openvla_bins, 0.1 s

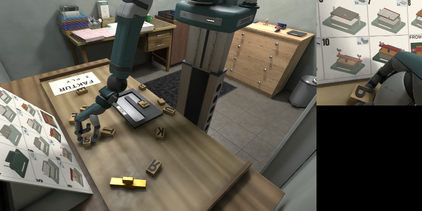R -258 126 641, 4 100 2, -99 4 -13, 12, tips 16 27 124, 15 64 126, 7 44 64. Camera 534, 4 -79 -62

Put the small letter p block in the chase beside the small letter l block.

128 128 128 128 128 128 40 128 126 128 128 130 128 128 128 128
